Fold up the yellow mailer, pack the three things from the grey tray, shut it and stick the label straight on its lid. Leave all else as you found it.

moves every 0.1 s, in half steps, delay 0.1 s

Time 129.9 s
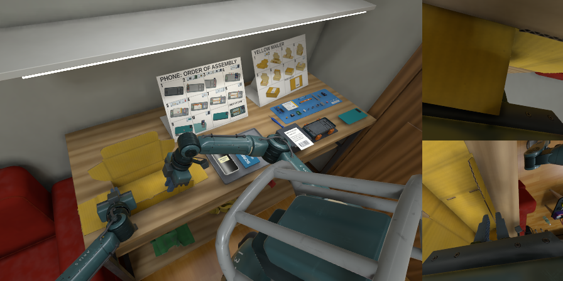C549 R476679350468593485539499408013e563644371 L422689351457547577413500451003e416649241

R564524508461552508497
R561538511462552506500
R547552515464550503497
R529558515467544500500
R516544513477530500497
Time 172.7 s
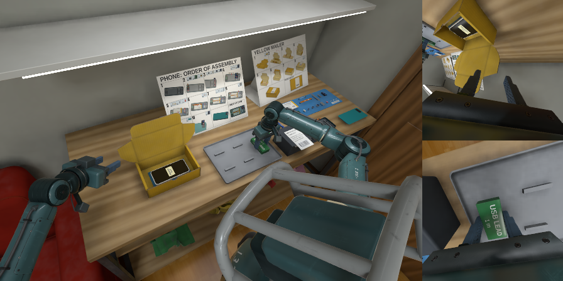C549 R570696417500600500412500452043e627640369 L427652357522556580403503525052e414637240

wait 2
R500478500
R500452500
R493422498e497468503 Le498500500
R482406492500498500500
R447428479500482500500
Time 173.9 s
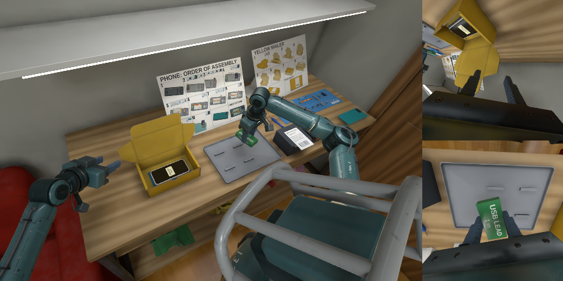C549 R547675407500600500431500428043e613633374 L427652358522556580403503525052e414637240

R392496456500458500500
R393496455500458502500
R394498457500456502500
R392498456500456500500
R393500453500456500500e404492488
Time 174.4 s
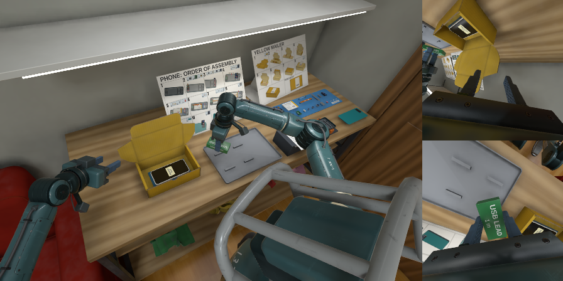C549 R517674395500600500467500406043e589631377 L427652358522556580403503525052e414638240

R392502451500454502500e406494481
R397506452500454502500e402494473
R399508452500452500500
R406506456500452502500
R416506462500452502500
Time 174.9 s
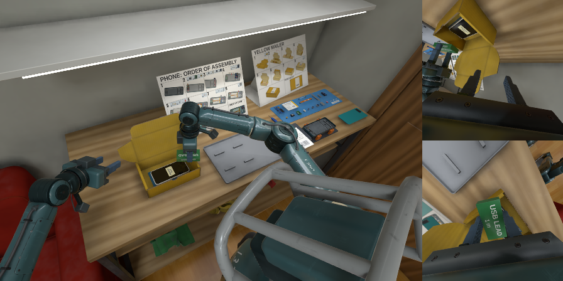C549 R488675382501600500511499401043e561630370 L427652358522556580403503525052e414638240

R437506471502454501500
R458504480502460501500
R479502491500474500500
R493500496500488500500
R498500499
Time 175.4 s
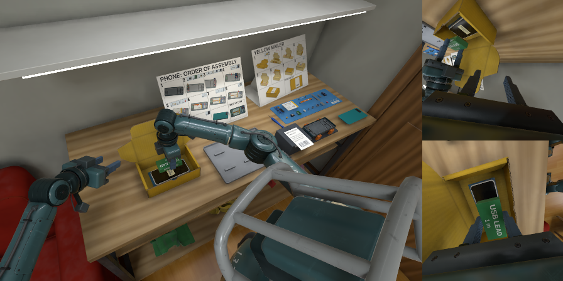C549 R472676375500600500548500412043e545630361 L427652358522556580403503525052e414637240

hold
hold
R496520509
R492538517
R493548512
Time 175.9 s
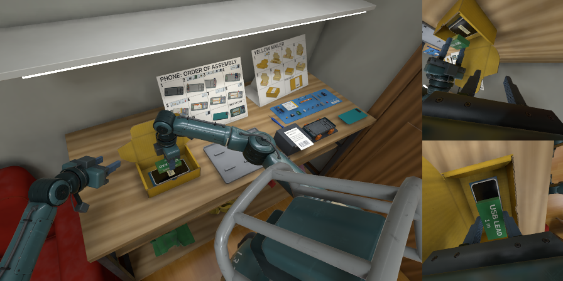C549 R471679376500600500549500413043e544631360 L427652357522556580403503525052e414637240

R496550507
R499546504
R500536502
R500528500
R500518500500500500510
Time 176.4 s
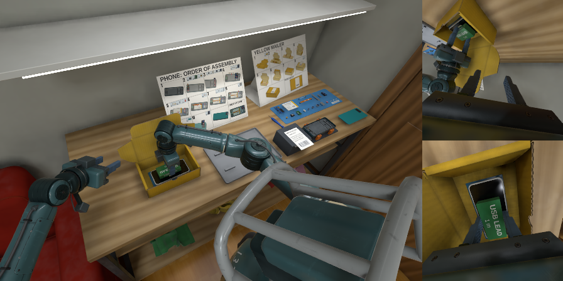C549 R470691378500600500549500413043e543638360 L427652358522556580403503525052e414637240

R500510500
hold
hold
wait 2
R500474498e500478502
R501446498
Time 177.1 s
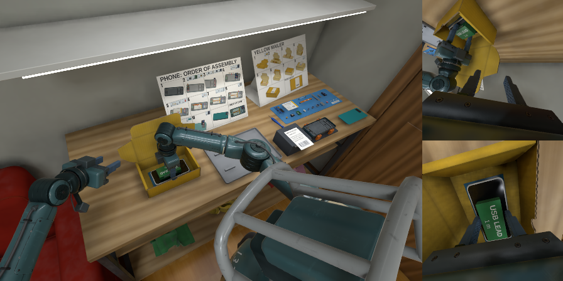C549 R470693378500600500549500413053e543639360 L427652358522556580403503525052e414637240

R504420499
R502404500502500501503
R499392513519500510500
R496388526537500522500
R494388534546500527500e549434521
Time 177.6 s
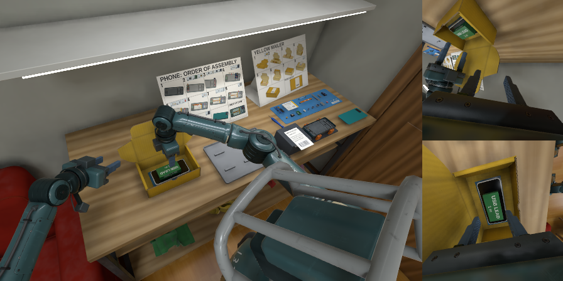C549 R471670378497600507549507413056e545627361 L427652357522556580403503525052e414637240

R493388539551500528500e547432513
R492386541553500530500
R491398544551500528500
R484452550532502519500
R478512551515500509500
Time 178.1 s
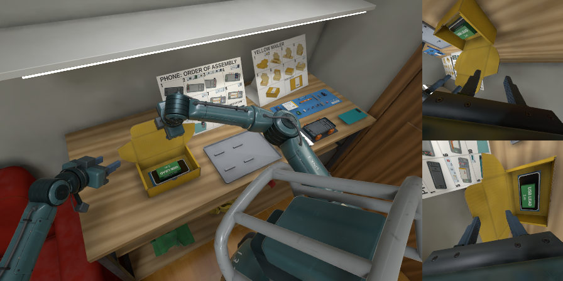C549 R469640389471581551540558429056e558611364 L427652357522556580403503525052e414637240

R478538545
R487534528502500501480
R497522505510502506500
R505516488521500511468
R508512483538500519500e533498516
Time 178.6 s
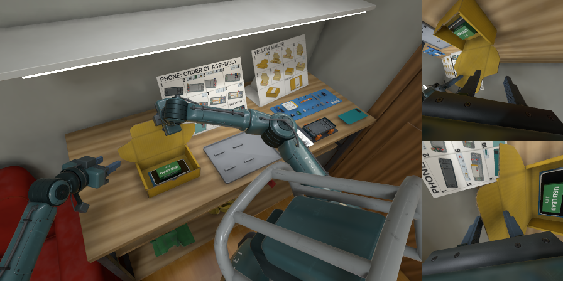C549 R465645398467574558536567435043e557616365 L427652358522556580403503525052e414637240

R508516483548502527490
R505528488558500533490
R504530493563500536490
R503532497565500537490
R500526500565500537483e470552497
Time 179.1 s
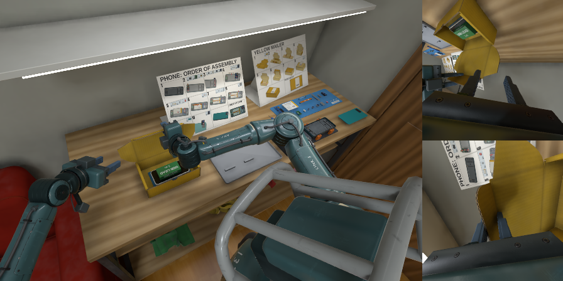C549 R467649394453527584514596476017e563619369 L427652357522556580403503525052e414637240

R500520500560500534500e460550490
R500510500551502528500
R500508500531502517500
R500504500508500506516
R504492493479500491500
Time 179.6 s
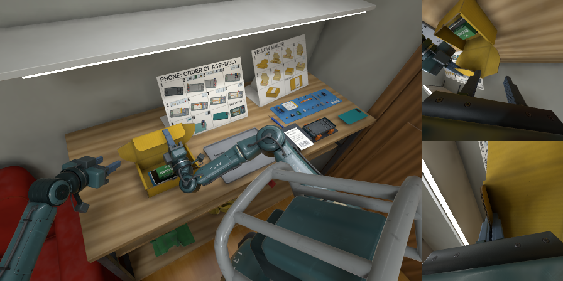C549 R467652394453470583486595526002e555631367 L427652357522556580403503525052e414637240

R510478483457502476530
R516466473444500467500e544432509
R523462469437500471530e545430505
R548460486435506498500
R573466510435516527500
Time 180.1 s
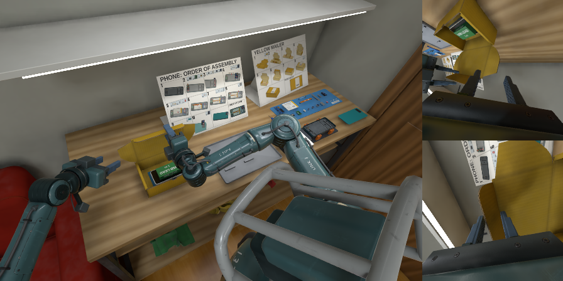C549 R471645388452515586506599486040e564618369 L427652357522556580403503525052e414637240

R586478528436520541500
R584492536437518543500
R570520546436506539500
R555548554433492538500e620560510
R547562556433484538500e619564498
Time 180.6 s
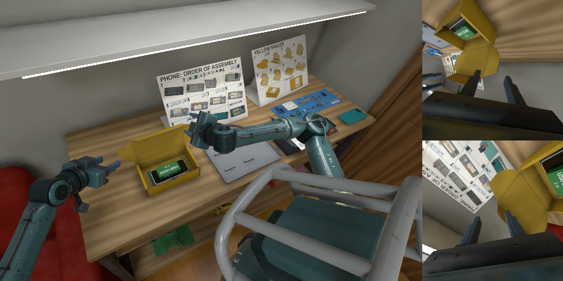C549 R491642394450550571473569433052e590625376 L427652357522556580403503525052e414637240

R542558549435484537500
R530546538437484535500
R521532526444486533500
R512516514464492522500
R505506505484496510500
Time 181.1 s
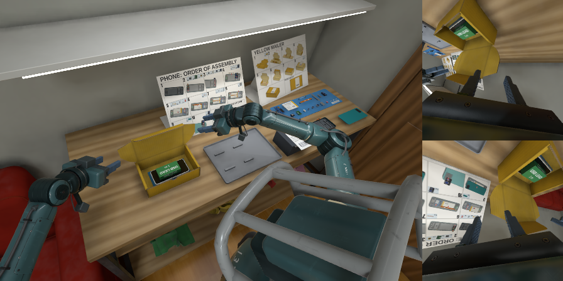C549 R500655405423558527471506404052e614640374 L427652358522556580403503525052e414637240

R500502500495498503500
hold
hold
hold
R500500500
R494504500 L502506508
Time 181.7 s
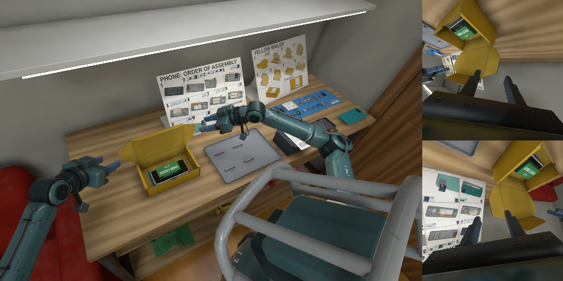C549 R501656406420556521473497404052e615642374 L427652357522556580403503525052e414637240

R483510498501500498500 L505516521499502504500
R472518497503500497500 L508526537499504504500
R464524497 L511534551499504504500
R461526502502500500500 L514538554
R464524505 L513536550500500502500
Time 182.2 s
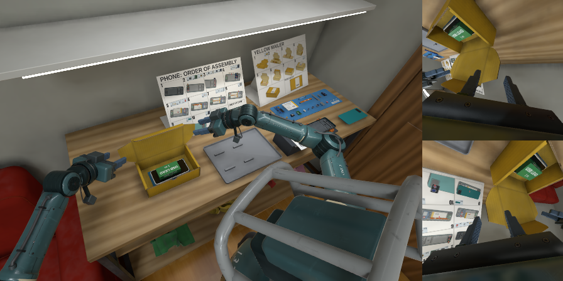C549 R494660405421557522473499404052e610643375 L429658367523557579404501527052e414639248

R472520505 L510528539
R479516505 L509522529
R485510500500504498484 L510514516500496502484
R493504487500512498500e492492502 L515506502500488500500
R496500478500522500472e499486502 L519500493500476500474
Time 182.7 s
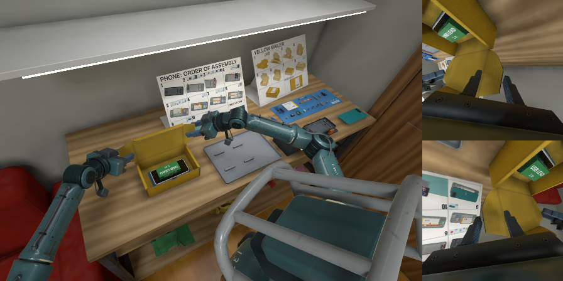C549 R488665406422558524471500404045e603645376 L432665375520557579403500525043e416641257

R495500474500536500500e488490503 L524502490498464500500
R489500474498546500490e464502503 L530502494498454499479e501504512
R483500473499554502490e443506504 L531502500500446498500
R484502477499560502478 L524504504500440500493
R485500481499562502500 L518500506502438500492
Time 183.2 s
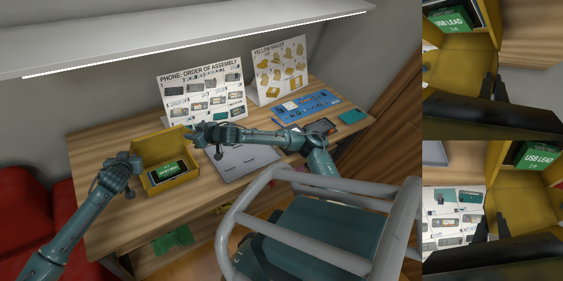C549 R487665400438558554435500424015e596643377 L438665373486558580401499483004e416641259

R487500489498558500500 L514500505502442500500
R493502498500548498500 L507500502500454500500
R499502496500534502500 L504500501502468500500
R504504493503520505500 L505502495507480502500
R509508485511510510500e493506498 L507506486514488505500
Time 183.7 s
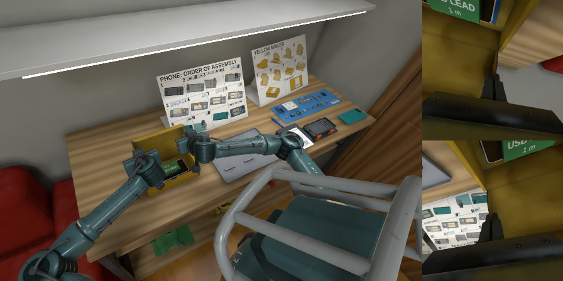C549 R484664398466556576409500459002e575644375 L442665374453556569417500444002e422643276

R513514478516506514500e508514500 L511514477520492507500e495516487
R516520473519504518500e515524500 L511520472525496508500
R518528473521502517500 L511526470527498508500
R516534475519500518500 L511534472524500506500
R515540478515500517500 L510538475522500505500
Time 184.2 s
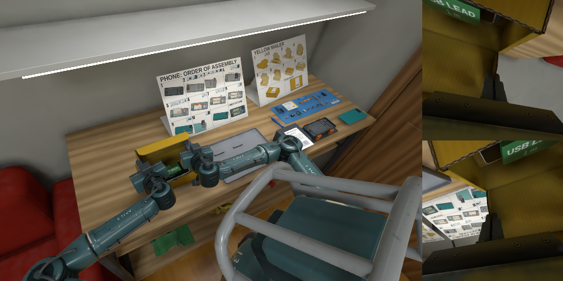C549 R487667391462531587408495462002e576648374 L445667368445531578419505441002e421648273

R512542482512498514500 L507542480517502504500
R509540487506496507500 L504538484510504499500
R507534494502492500500 L501534489502508501500
R506528500503484489500e529492507 L496526493493514506500
R505522503502482483500 L495522495487516507500
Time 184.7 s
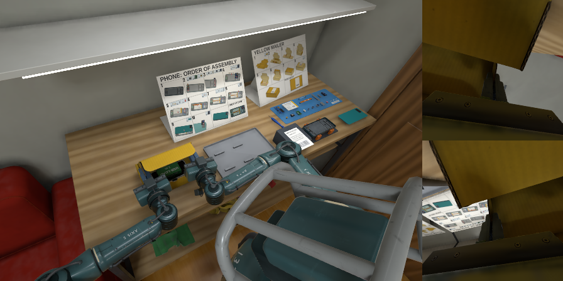C549 R490672387456512589410494457002e578655374 L447672364447511584416505446002e421656269

R503520503497488486500 L495520497486510503500
R500518502494496491500 L495518497489504499500
L498518499
hold
hold
L499502502500500500500
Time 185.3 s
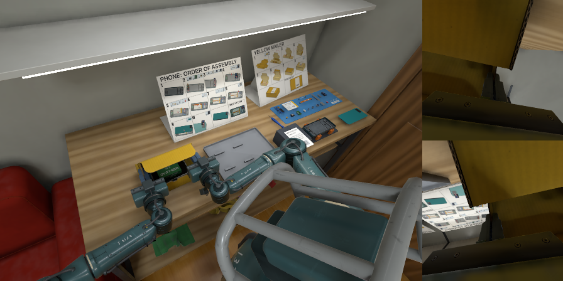C549 R490672388451511586413501450002e582652375 L447673364452511587412499452002e419655265

hold
hold
hold
L498502500500500500515
hold
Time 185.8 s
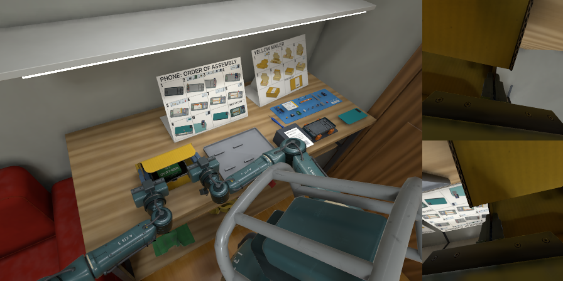C549 R490672388451512586413501451002e582652375 L447673364452511587412498452002e419655265

hold
L500502502
L503504497497500497500
L511506479492500494500
L520504458
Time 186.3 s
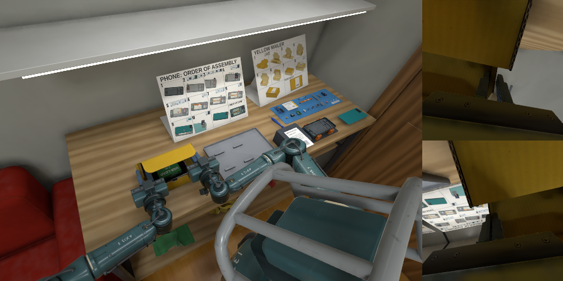C549 R490672388451512586413501451002e582652375 L447673363452512587412499452017e419655264

L529498443e495502481
L520488441490502502537e492484475
L476472456467504507500e481456449
L444460473445510512500e479434433
L452450492442524515500
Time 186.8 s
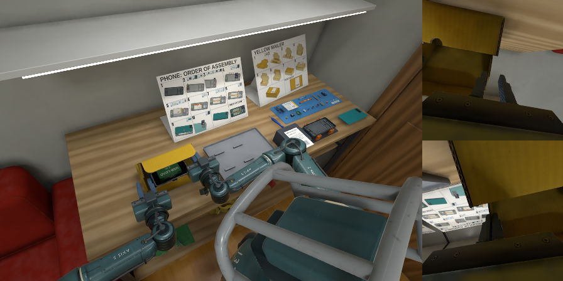C549 R490672388451512586413501450002e582652375 L449670350453523585412492454031e417651256

L477444506446536514500
L488442511445544512500
L495442514443548511500
L510442522445550512500
L532448535451552510500
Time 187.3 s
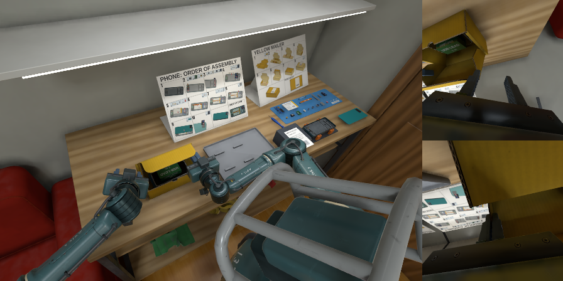C549 R490672388451512586413501451002e582652375 L442654350475563574406465498054e415632248

L557464545458554505500
L580488554467556500500
L591502557473556499500
L595504556475554498500e544486598
L585504550477552498500e551486592
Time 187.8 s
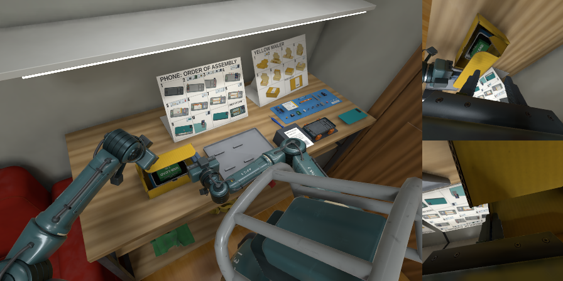C549 R490672388451512586413501451002e582652375 L459646363505586551423471557054e421622273

L566504539479550497500e549492578
L541504524483540498500
L522502513491522498500
hold
L500500502500500500500
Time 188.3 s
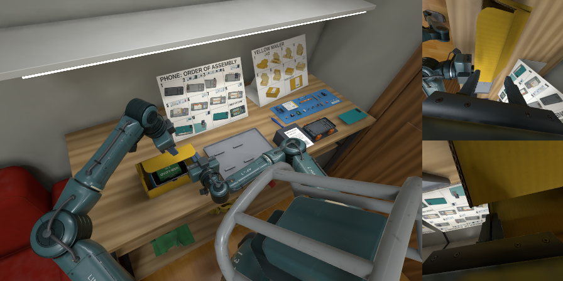C549 R490672388451512586413501450002e582652375 L475647372523593529451486586054e433620291

L499502502500500500500
L499502502
hold
L510512506498500499500
L530532513495500497500
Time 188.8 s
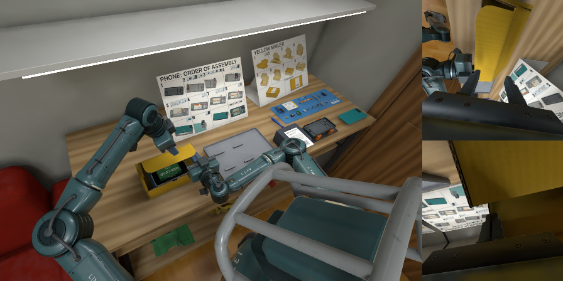C549 R490672388451512586413501451002e582652375 L476647372524593529452486586054e433620291

L537548515493498496500
L526552514493498496500
L511548512493500496500
L499542513495500497500
L493536514498500499500
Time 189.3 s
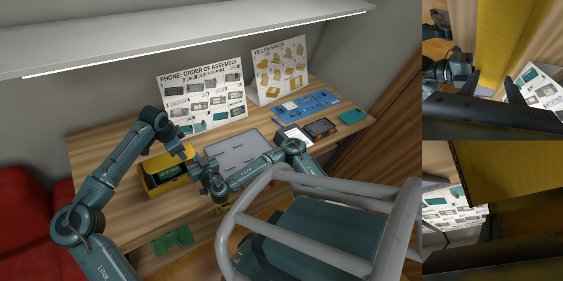C549 R490673388451512586413501451002e582652375 L482659375527594522451493587054e436625297

L492530517
L492524517505500503500e500506502
L491520515515500509500e488500486
L493512512522500513477
L492508510524498512500
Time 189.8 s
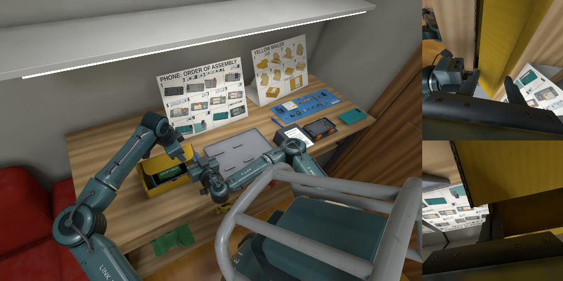C549 R490673388451512586413502450002e582652375 L480665378524593528452486586055e436628297

R500516502 L494508510519500510500
L496512507510500506500
hold
L497514505500500502500
hold
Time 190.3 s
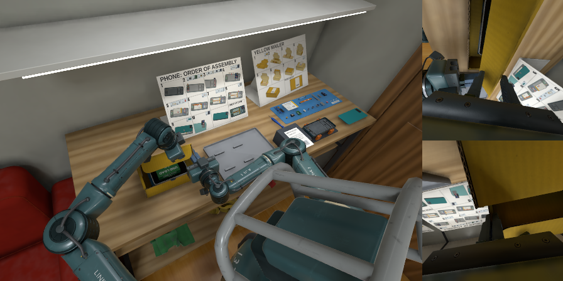C549 R490673388451512586413503450002e582652375 L480664379518590539453473584036e433628294

hold
R499502502500500500500
hold
hold
hold
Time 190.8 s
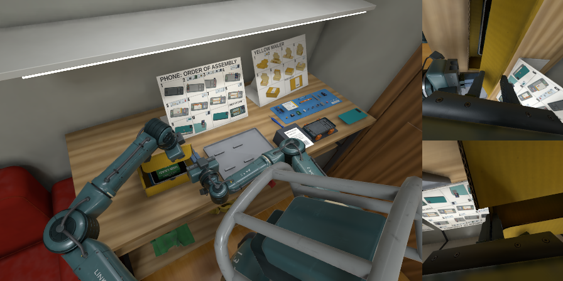C549 R490673388451510587413504451002e582653375 L480664380518590539453473584035e433628294

R500500500496500501515
hold
hold
hold
R496496491498496500500
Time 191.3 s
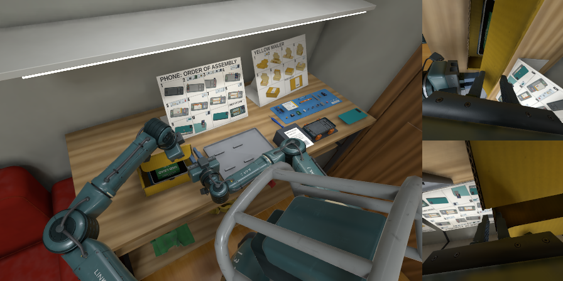C549 R491674389452512587413503452016e582653375 L479664380517590540453472584034e433628294

R506498476492496500500
R517496454492496500500 L504516499500500500500
R529488435e500500500 L503526495512498507500
R538482432500498500505e502498501 L503538489527498516500
R543472466502498493500e520484505 L504552484539498525500
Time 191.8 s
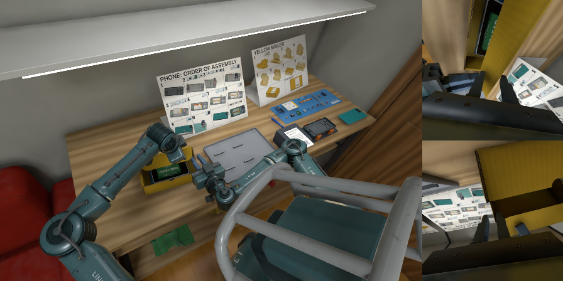C549 R496674379451516586413502450017e583653375 L481665378515588546455465582034e432628292

R554458501505496488500e552462511 L498570484547494531500
R576448530508494483500e595450509 L498578484544496528500
R596456554512496476500e626444499 L502562485532498519500
R607466570518496466500e644440484 L499544488493496498500
R603486571522490457500e652450463 L502518491457498478506
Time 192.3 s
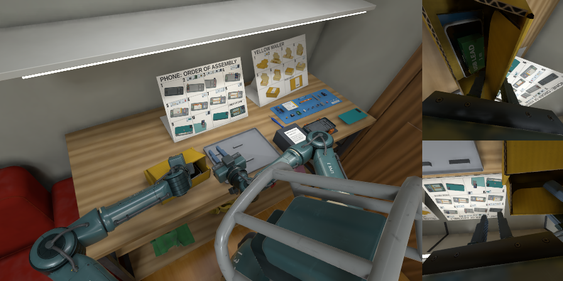C549 R516664385451519585417521448022e602643376 L483677374498566575465429561033e426635285

R600492569523490455500 L501508489443500471500
R604494568523490453500 L505504488445500471512
R610496558523490453500 L507510486457500476500
R615496545522490455500 L509512487471500483507
R619496529521492460500 L509522485481500490500
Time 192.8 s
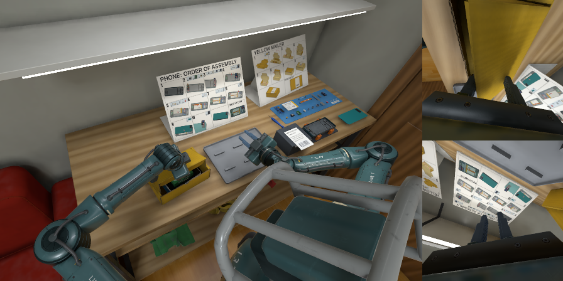C549 R545662402451523584441563449022e642635359 L484678372516589543453469583058e429632289

R622496518522494463500 L505528488
R623496506521494468500 L504532491
R625498495519494470500e562528346 L504536491
R622498485520494472500e543518345 L502538493489500499507
R620498477520494474500e527494347 L500536494
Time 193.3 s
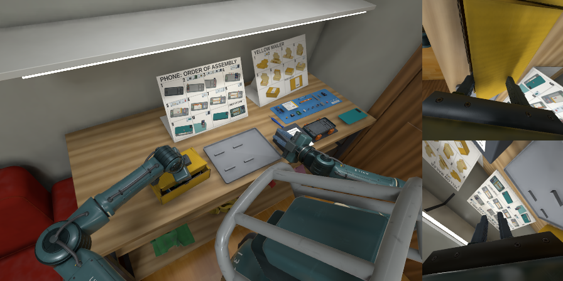C549 R579660404452521585468586461022e667641322 L485680370517589543452469582062e429633289

R615500475520494472500 L500512494
R613500475520496472500 L497484495
R599498477518494475500 L473452492491502498500
R583498477518494475500 L445434494502502501490
R561498482520494472500 L420440517507500502490
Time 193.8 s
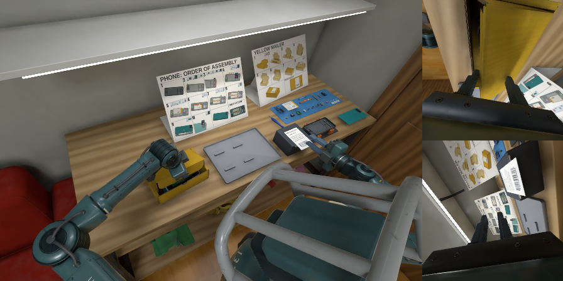C549 R609660397452516586493597477022e669637286 L481673369518590539453473584058e428632288

R541498490517494477500 L412462537504500501460e492488485
R520502497509496487500 L412474545504500501460e496494493
R506502499503500495500 L414476543506500500460e500496500
L427480537506500500500
L440484532504500501500
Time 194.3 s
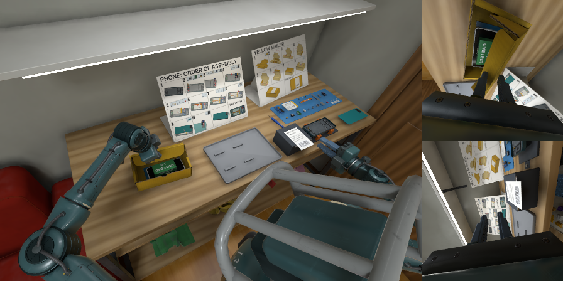C549 R616660395451514586507599488022e667639277 L458663379518588543453469583019e426629284

L458488523504500501500
L472496513504498501500
L483508504500498500500
R499500502 L490512501
hold
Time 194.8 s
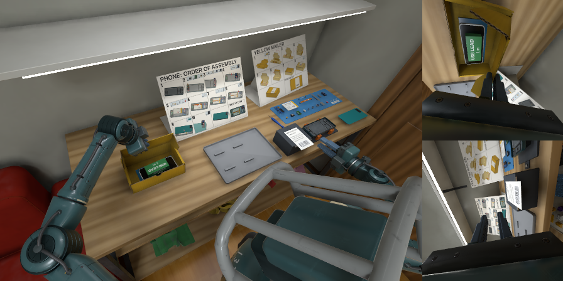C549 R616659395452514586507599488022e667639277 L449659383517586548455464581005e426628285

L498512500
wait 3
L498512499
R498500500
R496500501
hold
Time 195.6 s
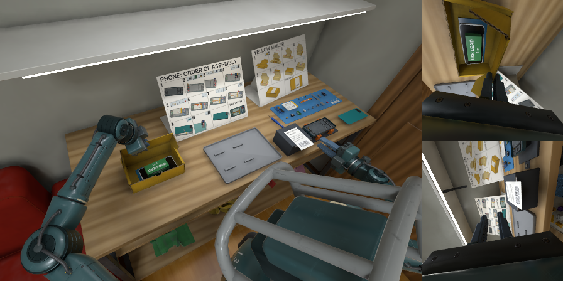C549 R616659395452514586507599488022e667639277 L449659383517586548455464582005e427628285

R499500502
hold
hold
L503512495504500501500
L506512490512500505500
L507516488515500509500
